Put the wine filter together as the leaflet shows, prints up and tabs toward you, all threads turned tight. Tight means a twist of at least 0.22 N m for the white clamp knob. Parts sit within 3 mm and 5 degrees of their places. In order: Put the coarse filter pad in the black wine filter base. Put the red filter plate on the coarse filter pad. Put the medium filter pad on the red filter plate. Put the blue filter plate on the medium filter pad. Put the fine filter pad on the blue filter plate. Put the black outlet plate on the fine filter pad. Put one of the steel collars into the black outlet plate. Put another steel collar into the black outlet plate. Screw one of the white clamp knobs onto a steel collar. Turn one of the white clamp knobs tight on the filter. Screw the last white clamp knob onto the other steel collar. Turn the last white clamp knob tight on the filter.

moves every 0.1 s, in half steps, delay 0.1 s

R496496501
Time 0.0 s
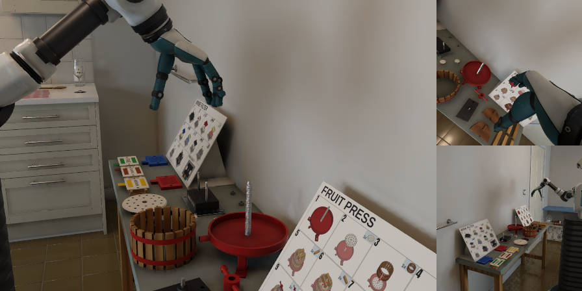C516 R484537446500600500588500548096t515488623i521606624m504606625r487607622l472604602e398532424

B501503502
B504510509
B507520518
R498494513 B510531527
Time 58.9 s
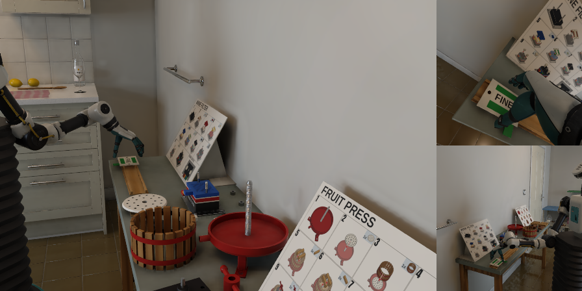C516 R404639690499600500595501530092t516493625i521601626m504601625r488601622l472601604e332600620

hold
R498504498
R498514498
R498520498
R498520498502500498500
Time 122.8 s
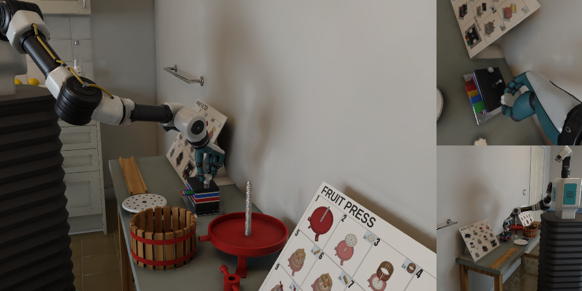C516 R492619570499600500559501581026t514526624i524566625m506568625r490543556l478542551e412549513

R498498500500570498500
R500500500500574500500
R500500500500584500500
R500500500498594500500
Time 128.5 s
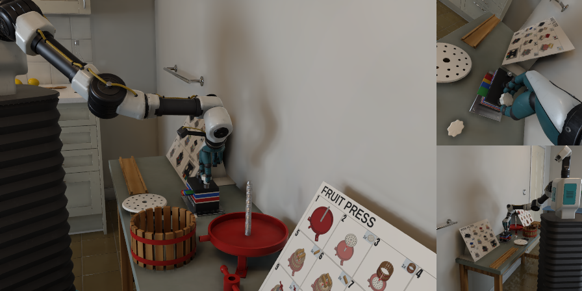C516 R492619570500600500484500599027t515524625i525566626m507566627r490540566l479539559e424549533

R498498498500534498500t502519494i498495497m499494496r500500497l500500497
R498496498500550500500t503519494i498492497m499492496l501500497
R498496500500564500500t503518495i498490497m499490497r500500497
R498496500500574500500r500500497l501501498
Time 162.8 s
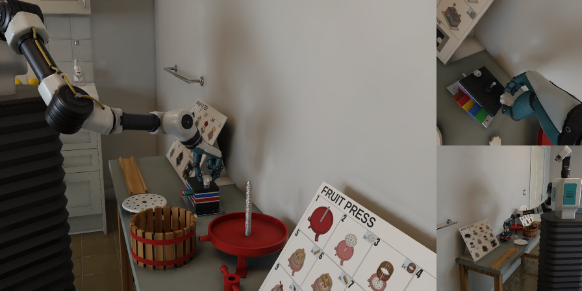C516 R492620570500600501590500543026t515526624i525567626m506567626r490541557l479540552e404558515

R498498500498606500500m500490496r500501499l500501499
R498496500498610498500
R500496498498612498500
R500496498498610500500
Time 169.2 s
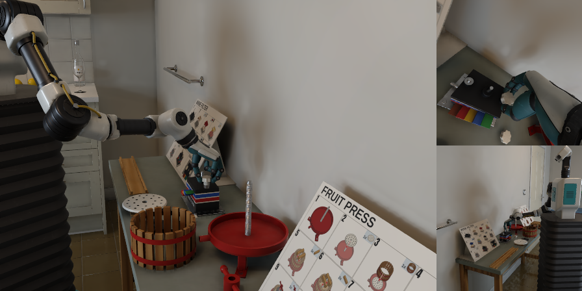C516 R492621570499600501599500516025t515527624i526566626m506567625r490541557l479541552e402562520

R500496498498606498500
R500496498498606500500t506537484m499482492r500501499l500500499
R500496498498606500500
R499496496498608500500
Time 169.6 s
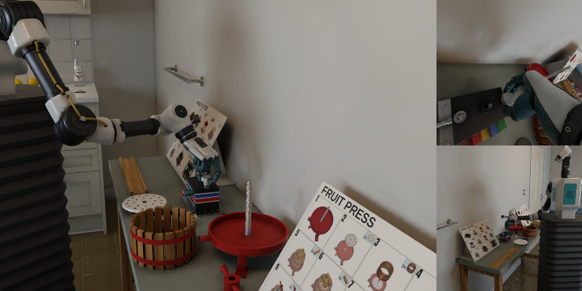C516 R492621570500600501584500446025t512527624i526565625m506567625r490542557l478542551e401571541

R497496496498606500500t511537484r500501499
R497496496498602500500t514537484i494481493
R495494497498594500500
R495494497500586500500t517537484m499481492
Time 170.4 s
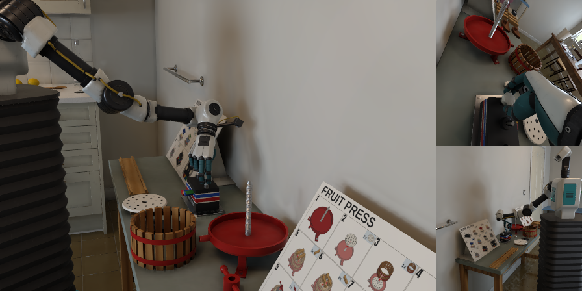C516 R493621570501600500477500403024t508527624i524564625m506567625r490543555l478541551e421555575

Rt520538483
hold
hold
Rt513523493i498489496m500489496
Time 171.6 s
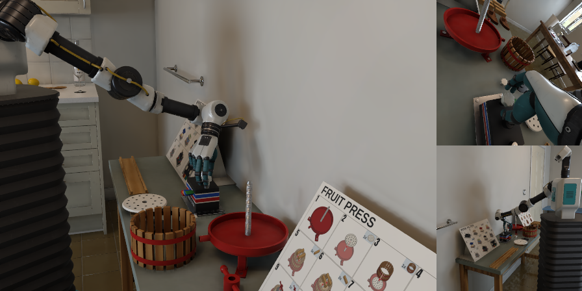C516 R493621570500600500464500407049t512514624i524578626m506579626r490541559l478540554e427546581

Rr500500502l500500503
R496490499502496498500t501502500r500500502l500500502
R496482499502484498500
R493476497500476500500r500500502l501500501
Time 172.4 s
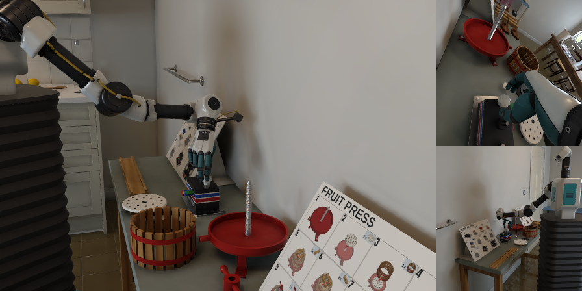C516 R492616569500600500487500401048t515516624i523578626m506579626r490540566l479540559e418559570

R491474486500432500500
R490480482500432500500
R488488480500432500500
R487496478500430500500
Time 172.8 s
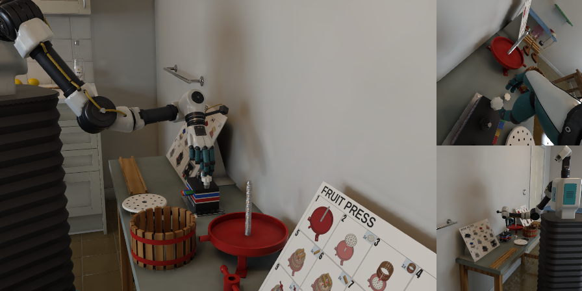C516 R491611566500600500540500408048t515516624i523578626m506579626r490540566l479539560e408569549

R487500476500432500500
R487506474500432500500
R484516471502438500500
R480530461502450500500
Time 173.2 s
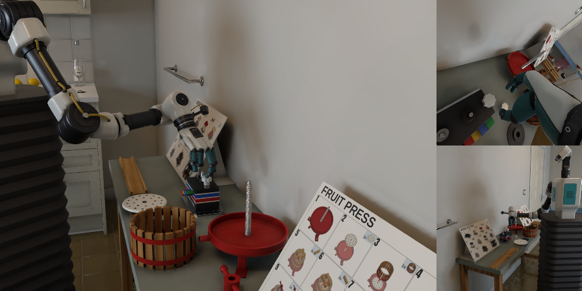C516 R489613561500600499578500437048t515516624i523578626m506579626r490540566l479539560e401566527

R476548452502468500500
R475566448500484500500
R478574453
R481572465
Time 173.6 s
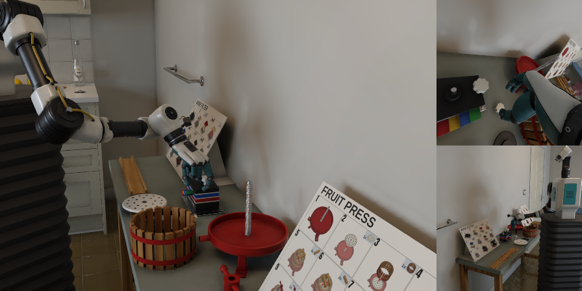C516 R484624551500600500589500454048t515516624i523578626m506579626r490540566l479539560e396563515

R487562476
R491550486
R496536493
R498516498
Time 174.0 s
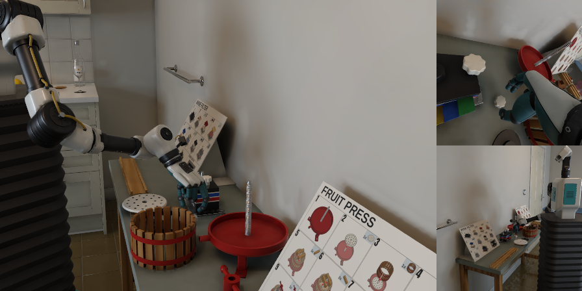C516 R482636546500600500589500454048t515516624i523578626m506579626r490540566l479539560e392566518

hold
hold
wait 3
R501498504
hold
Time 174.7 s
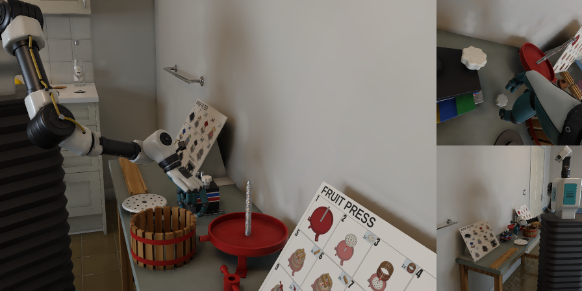C516 R482638546500600500589500454048t515516624i523578626m506579626r490540566l479539560e392567518

hold
R500496502
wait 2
R500504500
R498512502
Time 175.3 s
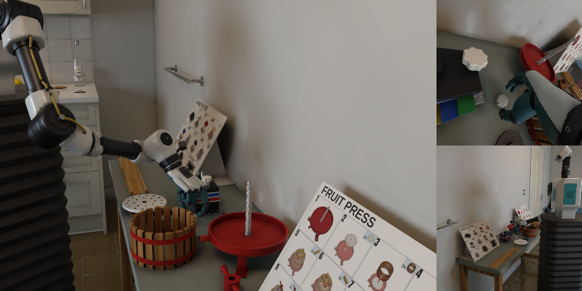C516 R482638546500600500589500454048t515516624i523578626m506579626r490540566l479539560e392567519

R498518502
R499520504
R500518502
R498514502
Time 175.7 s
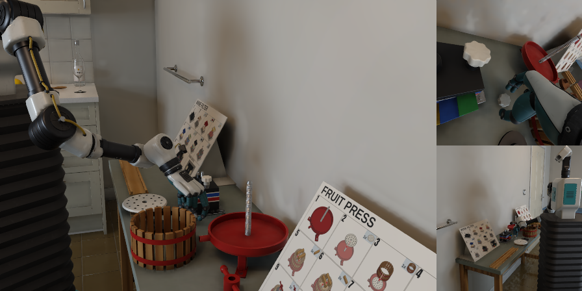C516 R482641547500600500589500454048t515516624i523578626m506579626r490540566l479539560e391569521

R500506502
hold
hold
hold
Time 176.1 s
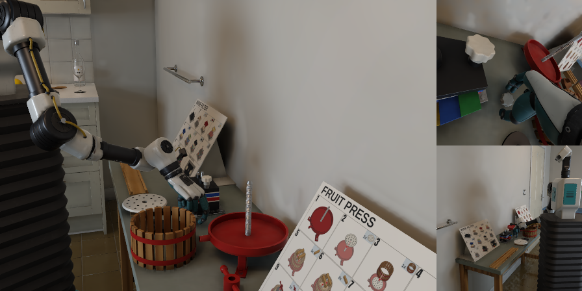C516 R482644547500600500589500454048t515516624i523578626m506579626r490540566l479539560e391570523

Rt500509500i500490500m500490500
Rt500512500i500488500m500487500
Rt500511500i500488499m500487499
Rt500503500m500494499
R498498500i500499500m500498499
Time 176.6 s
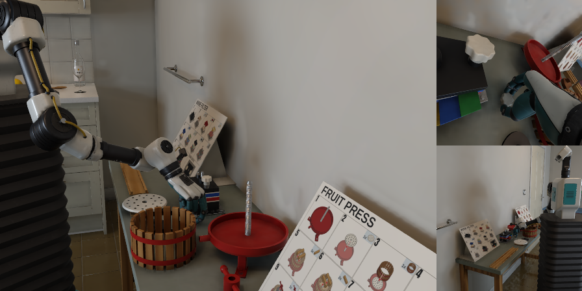C516 R482644547500600500589500454029t515524625i524567625m506568626r490540566l479539560e391570523

Rt501509498i500497499m500496498r500500498l500501498
Rt501516496i499494499m500494498r500500497l501500497
Rt501517495i499493498m500493497
Rt501517495i499492498m500491497r500500497l501501497
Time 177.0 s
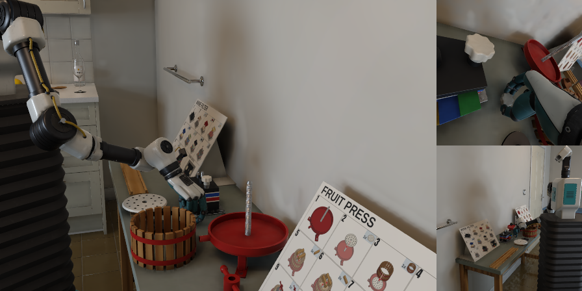C516 R482644547500600500589500454027t515525624i524567625m506567625r490540564l479539558e391570523

Ri499491498r500500497l501500497
Rt501516496
Rr500500497l500500498
hold
R498496502m499491497r499500497l500500498
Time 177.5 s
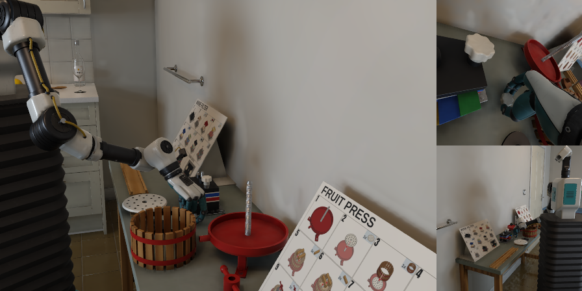C516 R482644547500600500589500454026t515525624i524566625m507567625r491540560l480539554e391570523

R498486502
R498474502r500501498l500501498
R495458507500496498500
R489444517500488498500
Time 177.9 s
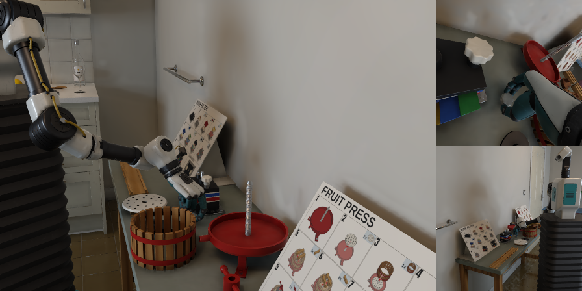C516 R482642547500600500589500454026t515525624i524566625m506567625r490540558l479540552e391569522

R481430528500476500500r499501499l500501499
R475422540500466502500
R477420558500454502500
R482422573500446500500r500502499l500501500
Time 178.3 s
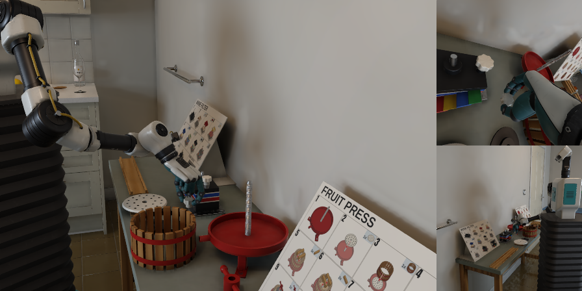C516 R478627553500600500596500471026t515525624i524566625m506567625r490542556l478541551e392560509

R491430587500440500500
R501440594500438500500
R514454601500440500500
R524470599500444502500
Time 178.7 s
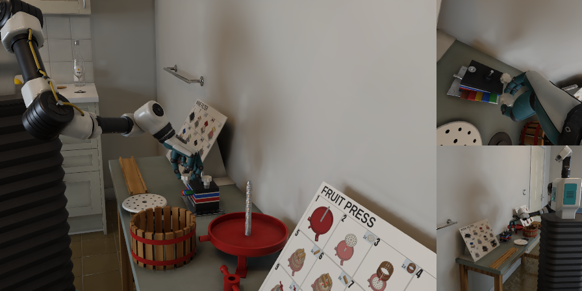C516 R477615567501600500600499507026t515525624i524566625m506567625r490543556l478542551e396557508

R532488589500454502500
R535502574500462500500
R527514554500474500500
R520516539502484498500
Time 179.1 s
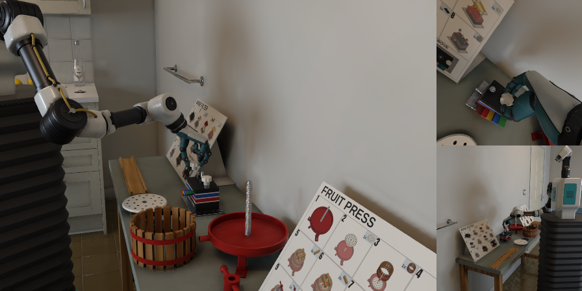C516 R483613585500600500592500539026t515525624i524566625m506567625r490543556l478542551e400565522

R510512520502492498500
hold
R498498502500500500500
R498496500
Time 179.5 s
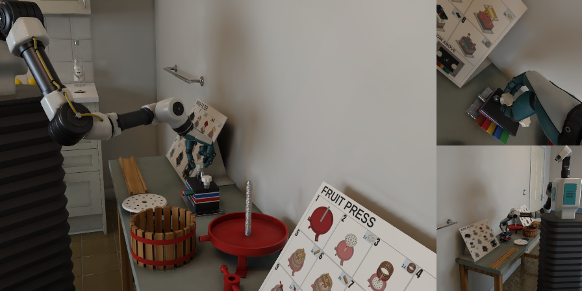C516 R486615590500600500589499546026t515525624i524566625m506567625r490543556l478542551e400568529

hold
hold
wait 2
R498498498
hold
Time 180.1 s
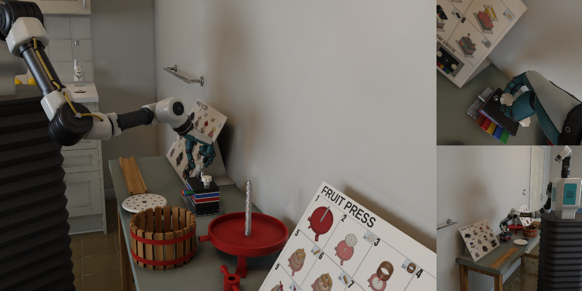C516 R486615590500600500589500546026t515525624i524566625m506567625r490543556l478542551e401568529

hold
R498496502
hold
R497498507
R494500520500498500500
R493502526
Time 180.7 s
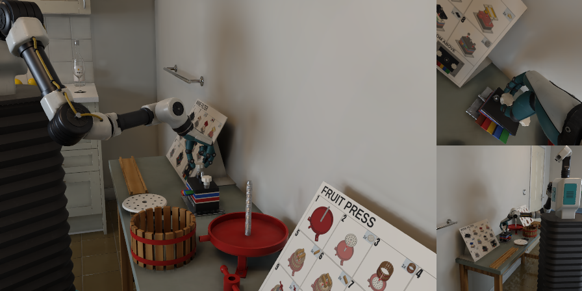C516 R486616591500600500589500546026t515525624i524566625m506567625r490543556l478542551e400568530

R496504519498498500500
R498504509
R498504502
R498504500
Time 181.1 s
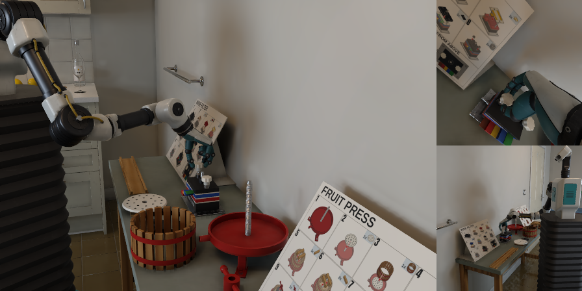C516 R485617594500600499588500547026t515525624i524566625m506567625r490543556l478542551e400570533

R498504500
R498504500
R498504500
R498504500
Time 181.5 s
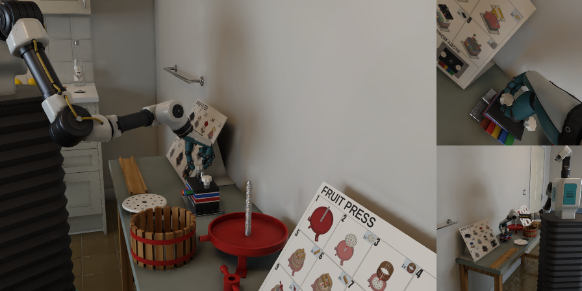C516 R485618594500600500588500547026t515525624i524566625m506567625r490543556l478542551e399570534

hold
hold
R498498500500516500500
R498498500500534500500
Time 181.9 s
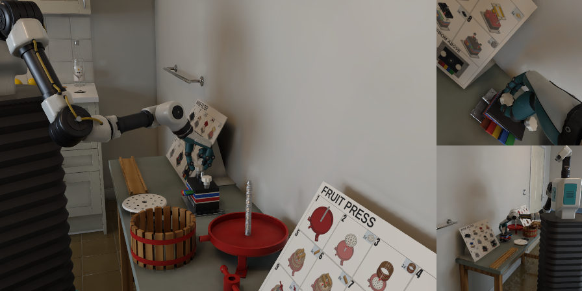C516 R485619594500600500588500547026t515525624i524566625m506567625r490543556l478542551e399571535

R498500500500554500500m500492498
R498500500500572500500
R498500500500590500500
R498500500500606500500
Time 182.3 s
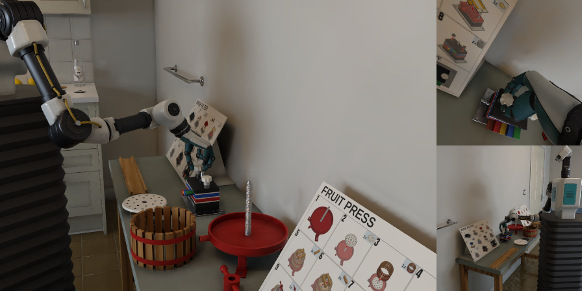C516 R485619594500600500599500515026t515525624i524566625m506567626r490543556l478542551e396574542

R498500500498612500500
R496500501498614500500
R496500501498614500500
R496498501498616500500
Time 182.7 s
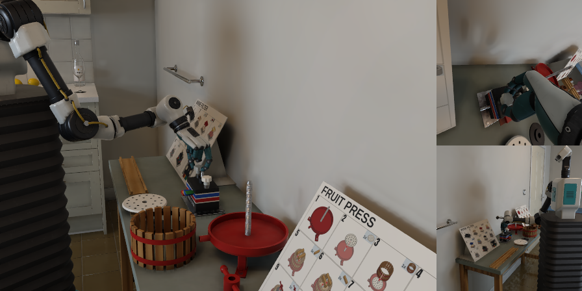C516 R485619593500600501583500444026t515525624i524566625m506567626r490543556l478542551e396575563

R496498501498614502500
R496496501500610502500
R496494501500596500500
R494494501500578500500
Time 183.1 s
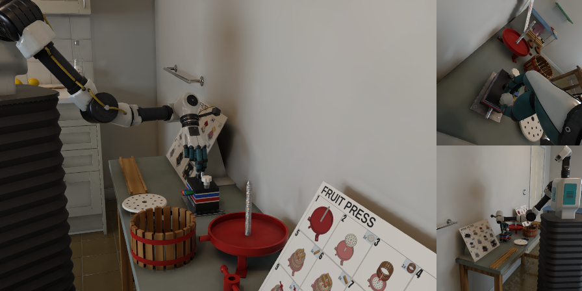C516 R485619593501600500511500401026t514525624i524566625m506567626r490543556l478542551e411561584

R496494503500568500500
R496494503500550502500i498491497
R496492501500526502500
R494494501502508500500
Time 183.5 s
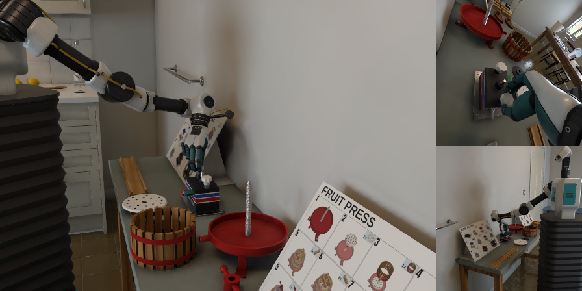C516 R485619593500600499469499405026t515526624i524566625m506567626r490543556l478542551e420548592

hold
hold
R496494503500484500500t501512497i499493498m500493498
R496494503500468500500t500504499i500498499m500498499
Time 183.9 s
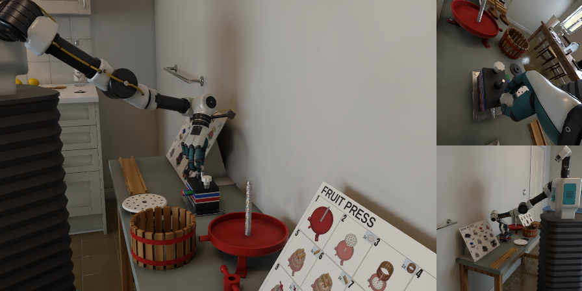C516 R485619593500600500467500405026t515525624i524566625m506567626r490543556l478542551e420549591

R496494503502446500500t499499500i500501500m500501500
R498496500502428500500t499497500i500503500m500503500
R498498500500410500500t499494500i500504500m500505500
R498498500500398500500t499494500i500505500m500507499r500498504l500498503
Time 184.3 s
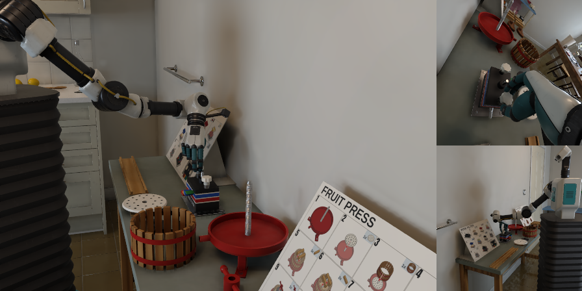C516 R485619594500600500500500400030t516524624i524569626m506569626r490543556l478542551e412560585

R498500500500392500500t500497500m500505499r500499503l500499503
R498498498500392498500m500502499r500498507l501498506
R498498498500392498500m500499500r500500504l500499503
R498496498500390500500r500499503l501498504
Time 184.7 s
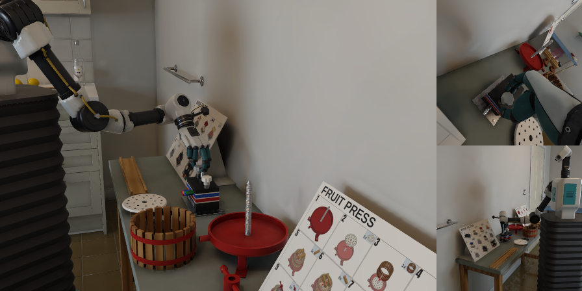C516 R485619594500600500574500432040t515520624i524574626m506575625r490541561l478540555e397575565

R498496500500390500500r500500502l501499503
R498496500502390500500r500500502
R498498500502390500500r500500502
R500496500502392500500r500500502l500500501
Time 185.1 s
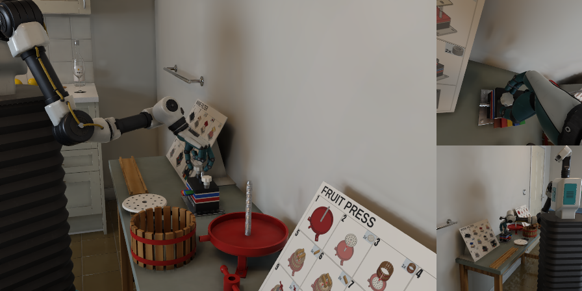C516 R485619594500600499600500492039t515520624i524574626m506574625r490541564l479539559e394576549

R500496500502396500500
R500496500502402502500r500499501
R498496500502408502500
R500496500502412502500
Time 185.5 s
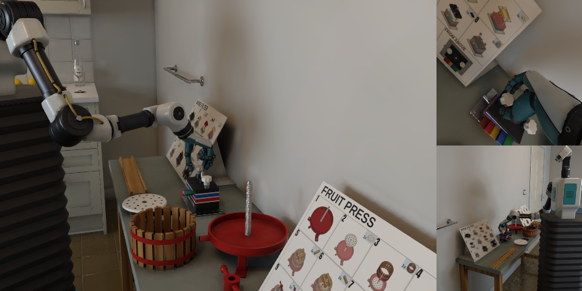C516 R485619594501600499579500561039t515520624i524574626m506574625r490541566l479539559e401569532

R500496500502414502500
R500496500500416502500
R500496500500414502500
R500494502500410502500
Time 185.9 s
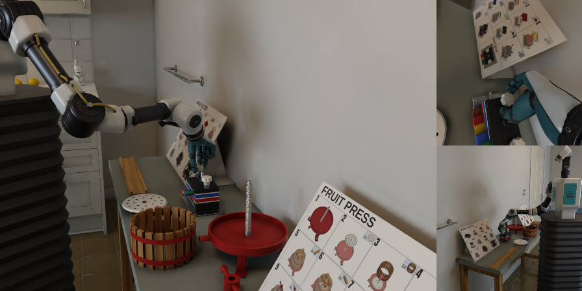C516 R485619593501600499531501595039t515520624i524574626m506574625r490540566l479539559e411561530

R500494502500404502500
R496494503500418502500
R495494503500454502500
R496494501500484502500
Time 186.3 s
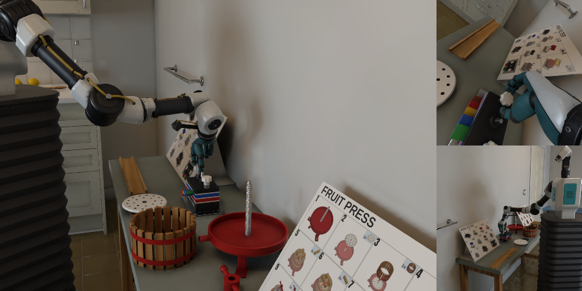C516 R485619594501600500466500594039t515520624i524574626m506574625r490540566l479539559e422556548

hold
hold
hold
hold
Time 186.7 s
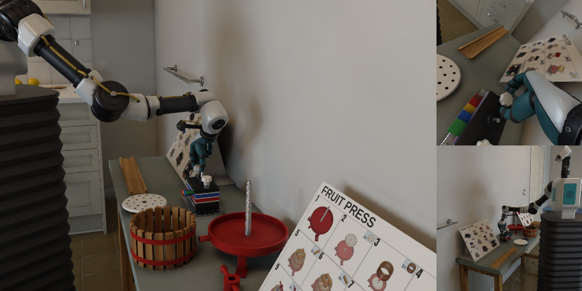C516 R485619594500600500464500593039t515520624i524574626m506574625r490540566l479539559e423555548

R496496501
R494496501
hold
hold
